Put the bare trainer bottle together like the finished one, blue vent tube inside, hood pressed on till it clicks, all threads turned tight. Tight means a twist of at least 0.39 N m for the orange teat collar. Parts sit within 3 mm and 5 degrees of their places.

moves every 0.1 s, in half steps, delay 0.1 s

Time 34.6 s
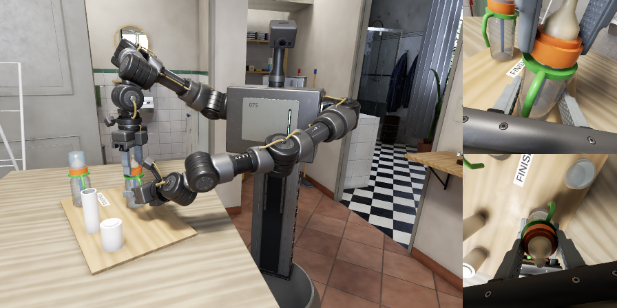C517 R429574452500600500545500589049e413491510 L427591453424529558560500580053e537557443

R500500500500616500500
R500498500500616500500e498502501
R500498500500616500500e501496502
R500500500500616500500e503494501
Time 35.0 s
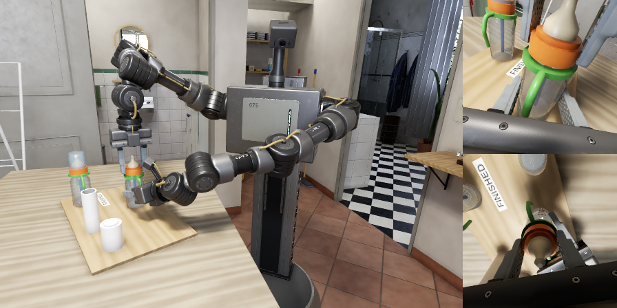C517 R429574452500600500595500531049e414491510 L427591453424529558560500580053e537557443

R502500499498614501500
R502498499498612501500
R500498500500594500500e496508500
R500498500500574500500
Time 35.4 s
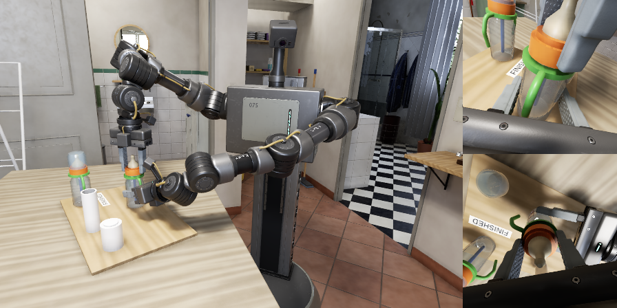C517 R429574452500600500594500466049e413492510 L427591453424529558560500580053e537557443

R500498500500542500500
hold
hold
hold
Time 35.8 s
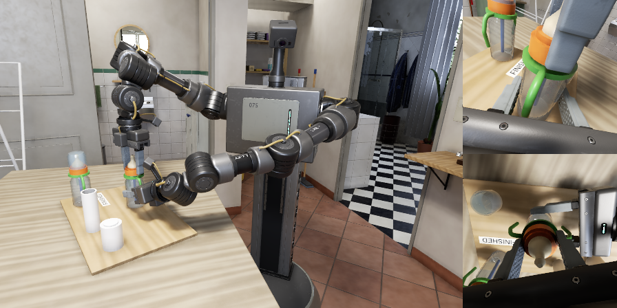C517 R429575452500600500583500444049e413493510 L427591453424529558560500580053e537557443

R500498500500502500511
hold
hold
hold
R500500500500486500500
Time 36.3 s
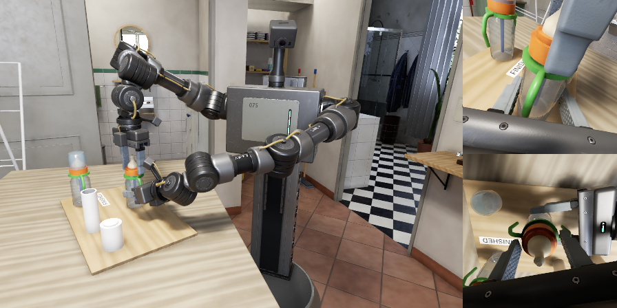C517 R429574452500600500582500443060e413493510 L427591453424529558560500580053e537557443

R500500500500464500500
R500500500500436500500
R500500500500408500500e508484503
R500500500500390500500
